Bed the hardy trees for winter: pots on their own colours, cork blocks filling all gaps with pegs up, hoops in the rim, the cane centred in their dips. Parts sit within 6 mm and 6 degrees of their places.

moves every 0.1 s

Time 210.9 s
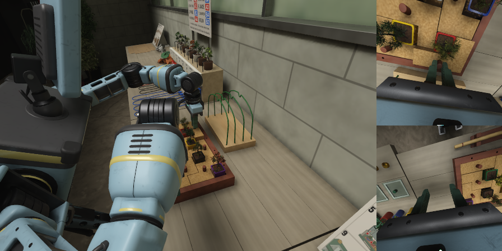C534 R484608339501600501471500596050e472573265 L498635443499600501470498595013e430578479

L500505501
L500505500
L500505500
L500505500
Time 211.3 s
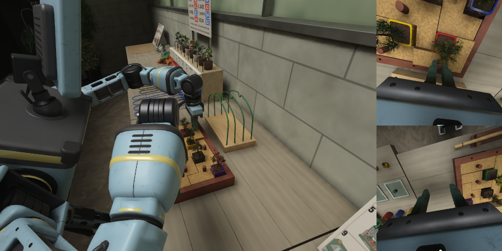C534 R484608339501600501471500596050e472573265 L498637443499600501470498595013e430580479

L500505500
L500505500
L500505500
L500504500
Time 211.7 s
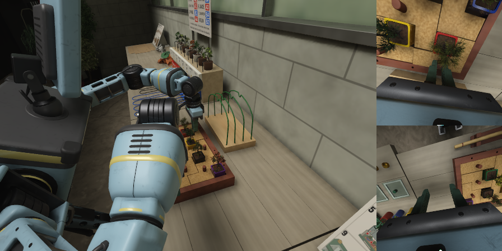C534 R484608339501600501471500596050e472573265 L498639443499600501470498595013e430581479

L500503500
hold
L500500500500500500510
hold
